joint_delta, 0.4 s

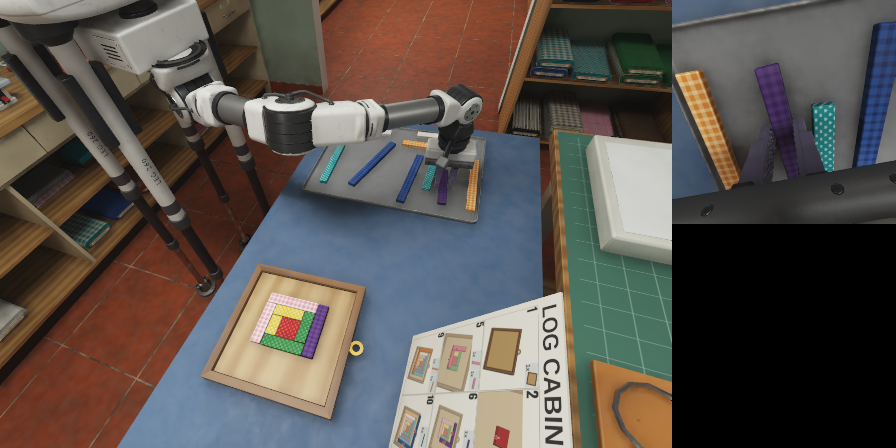R joints 15 100 -104 75 -76 79 130, 810 227 23, 0 0 -100, -95 -31 0, 20. Torso joints 592. Base. Camera 958 -429 638, -40 50 -77, 84 54 -9

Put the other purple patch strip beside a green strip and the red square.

R557542535547524532423480
